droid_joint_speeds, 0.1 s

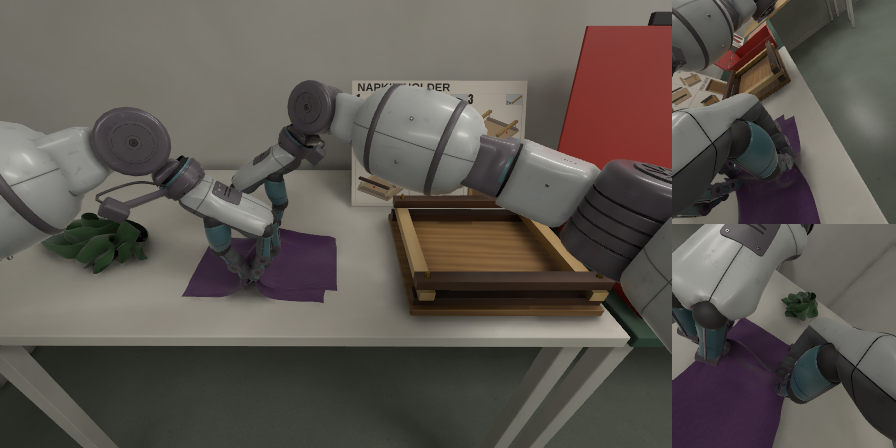R joints 120 19 -79 81 101 -65 -32, 789 142 58, 0 0 -100, 1 100 0, 0, tips 21 44 154, 30 65 155, 5 62 155. L joints 113 57 -72 114 102 -65 -32, 664 140 59, 5 0 -100, -10 99 0, 0, tips 22 -47 152, 29 -60 153, 6 -61 154. Torso joints 268. Base. Head 0 35. Camera 268 0 433, 81 0 -58, 0 -100 0

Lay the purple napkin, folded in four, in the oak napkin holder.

[0.00, 0.01, 0.00, 0.03, -0.01, 0.00, 0.03, 1.00, 0.000, 0.000, 0.000, 0.000, 0.000, 0.000, 0.000, 0.000, 0.000, 0.01, 0.00, 0.01, 0.01, 0.00, -0.01, 0.02, 1.00, 0.000, 0.000, 0.000, 0.000, 0.000, 0.000, 0.000, 0.000, 0.000, 0.000, 0.000, 0.000, 0.00, 0.00, 0.00]
